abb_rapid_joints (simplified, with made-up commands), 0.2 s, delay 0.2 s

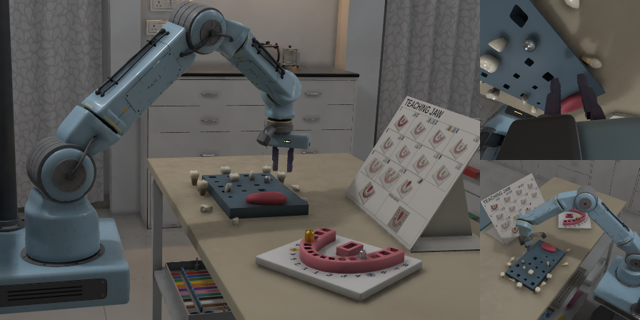R joints -14 42 15 85 -30 64 -44, 593 235 86, 1 0 -100, 87 -50 0, 25. Torso joints 522. Base. Camera 41 -1372 494, 26 94 -23, 96 -26 3
MoveAbsJ [-14.3,41.8,15.5,84.6,-29.9,64.2,-44.4], v10, fine, tool0;
g_MoveTo 24.7;
Set_torso [522.3];
Set_base [0.0,0.0,0.0];

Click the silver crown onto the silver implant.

MoveAbsJ [-15.3,41.7,15.4,84.0,-30.0,64.9,-43.8], v60, fine, tool0;
